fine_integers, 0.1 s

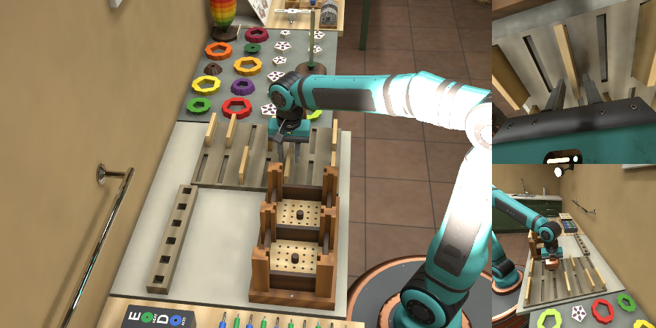R 324 -411 852, 0 0 -100, 91 -41 0, 34. Camera 723 760 1928, -17 -73 -66, -96 27 -5
32371,-41105,85207,26349,17089,-56,3374

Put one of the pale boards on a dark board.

32357,-41085,85168,26350,17089,-56,304
